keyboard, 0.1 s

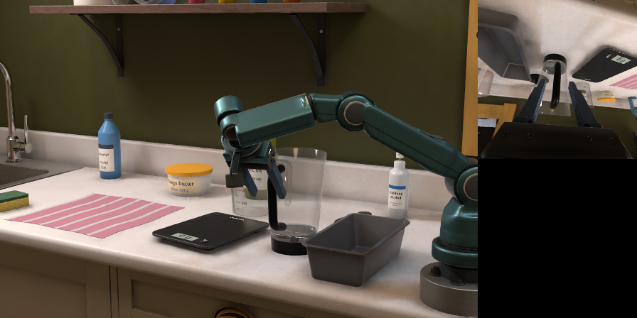R 51 332 1373, 29 72 63, -91 1 41, 47. Camera 1391, 0 19 98, 100 1 0

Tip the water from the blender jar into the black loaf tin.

-
